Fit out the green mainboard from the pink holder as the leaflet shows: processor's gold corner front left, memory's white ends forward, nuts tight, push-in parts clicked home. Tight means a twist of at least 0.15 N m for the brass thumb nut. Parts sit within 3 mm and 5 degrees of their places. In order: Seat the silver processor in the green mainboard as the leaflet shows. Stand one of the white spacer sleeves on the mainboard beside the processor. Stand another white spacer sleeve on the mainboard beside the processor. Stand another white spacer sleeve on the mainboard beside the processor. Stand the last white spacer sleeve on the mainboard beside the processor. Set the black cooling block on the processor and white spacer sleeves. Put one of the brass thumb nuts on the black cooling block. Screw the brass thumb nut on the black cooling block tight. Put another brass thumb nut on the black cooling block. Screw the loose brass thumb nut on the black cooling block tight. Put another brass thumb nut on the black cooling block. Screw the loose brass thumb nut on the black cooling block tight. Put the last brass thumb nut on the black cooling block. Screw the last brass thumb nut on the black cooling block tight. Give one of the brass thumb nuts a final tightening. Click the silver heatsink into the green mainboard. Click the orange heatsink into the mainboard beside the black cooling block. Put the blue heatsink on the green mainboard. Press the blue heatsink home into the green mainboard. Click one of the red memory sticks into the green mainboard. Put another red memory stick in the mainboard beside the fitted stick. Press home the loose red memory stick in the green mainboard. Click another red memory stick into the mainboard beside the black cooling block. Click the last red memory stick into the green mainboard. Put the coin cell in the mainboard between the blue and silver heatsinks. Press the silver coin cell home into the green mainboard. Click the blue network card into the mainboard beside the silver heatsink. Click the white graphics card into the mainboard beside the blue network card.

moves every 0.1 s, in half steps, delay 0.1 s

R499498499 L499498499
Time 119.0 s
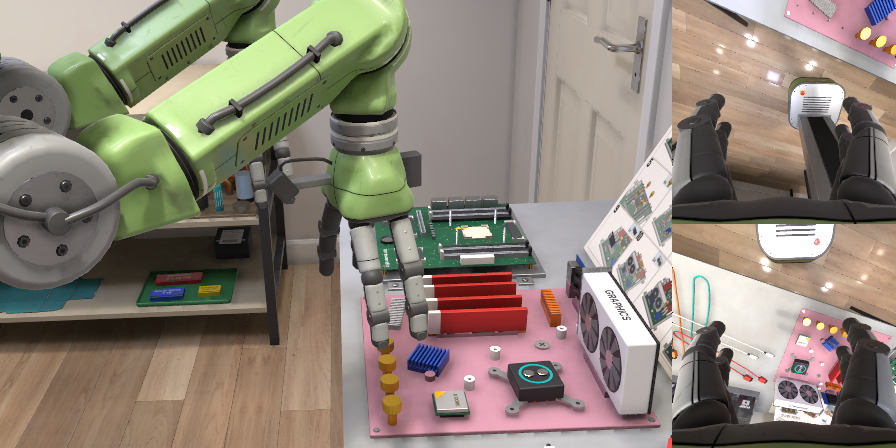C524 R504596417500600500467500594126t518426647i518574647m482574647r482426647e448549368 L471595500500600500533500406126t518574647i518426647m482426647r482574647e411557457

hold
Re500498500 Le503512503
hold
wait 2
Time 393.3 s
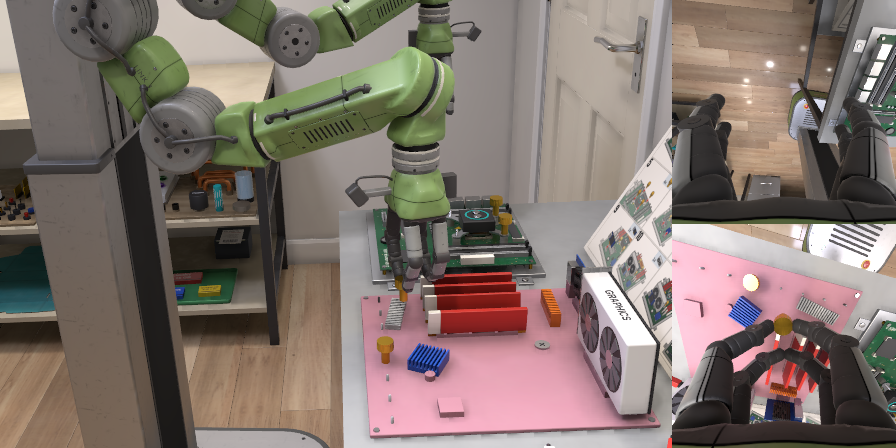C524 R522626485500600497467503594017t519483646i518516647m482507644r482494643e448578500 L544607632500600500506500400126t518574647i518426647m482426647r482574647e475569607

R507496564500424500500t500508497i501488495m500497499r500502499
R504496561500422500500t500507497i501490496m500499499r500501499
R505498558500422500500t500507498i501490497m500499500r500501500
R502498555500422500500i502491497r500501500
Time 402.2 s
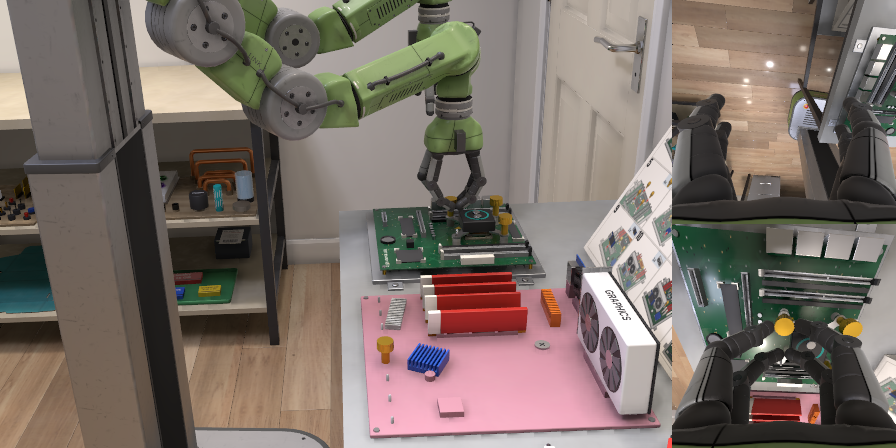C524 R544632561500600499599500510021t518482646i518519647m482508644r482492644e478575521 L544607632500600500506500400126t518574647i518426647m482426647r482574647e475570607

Rt501497500i500504499m500510502r500489502
Rm500510502r500490502
Rm500507502r500493502
R499498499500496500500r500496501
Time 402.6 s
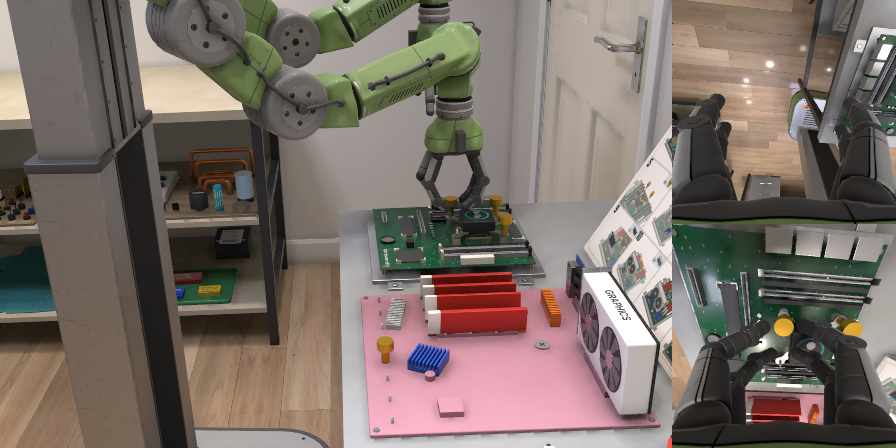C524 R544632561500600499599500510029t518478646i518523646m482519646r482481645e479575521 L544607632500600500506500400126t518574647i518426647m482426647r482574647e475570607

R501498499500476500500i500500501m500502501
R506498500500450500500i500499500r500498500
R511494503499420501500i500499500m500501500
R512492508497396500500
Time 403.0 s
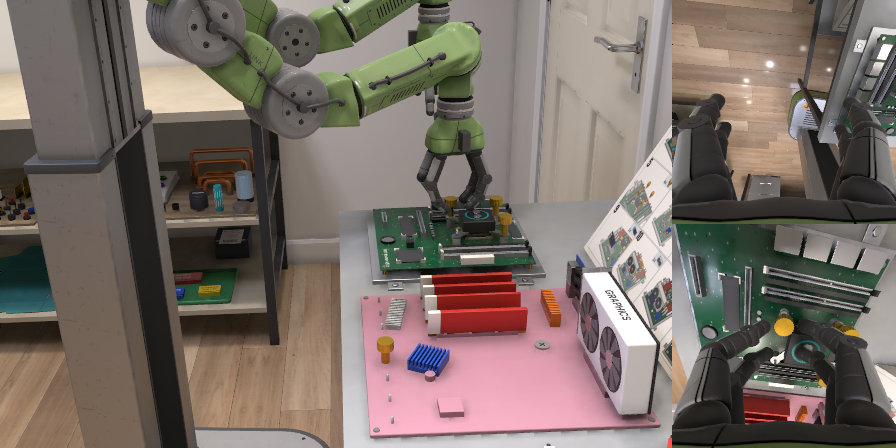C524 R545632561500600499596500527029t518478646i518523647m482522647r482478646e479575521 L544607632500600500506500400126t518574647i518426647m482426647r482574647e475570607

R511494512497384500500
R507498513497380500500
R505496514497380500500
R502498514497380500500
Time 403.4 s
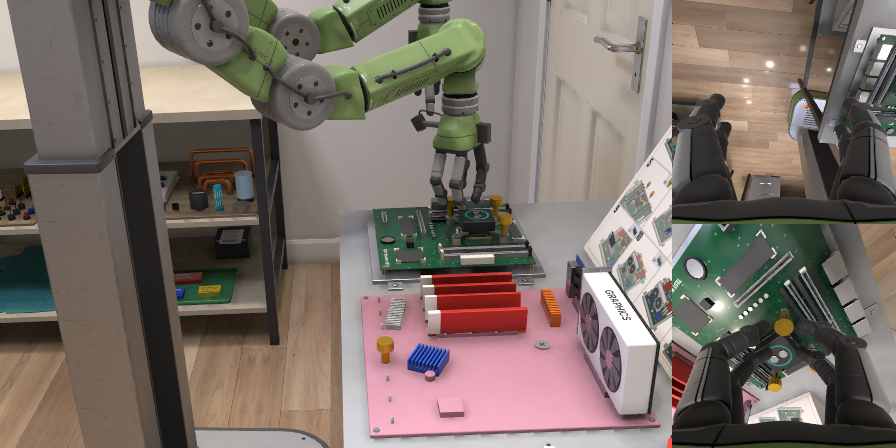C524 R548632563502600497549502587029t518478646i518523647m482522647r482477646e481572523 L544607632500600500506500400126t518574647i518426647m482426647r482574647e475570607

R498498515497382500500
R494498517497380500500
R489500515497380500500
R488500514497380500500
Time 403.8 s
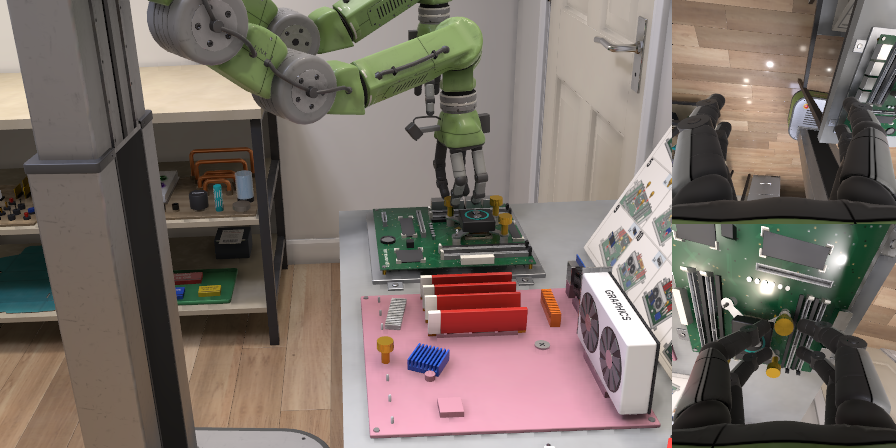C524 R548632567504600497466504594029t518478646i518523647m482522647r482477646e482571525 L544607632500600500506500400126t518574647i518426647m482426647r482574647e475570607

R484500509496380501500
R481498506496382501500
R481498503497382500500
R480500499499382501500
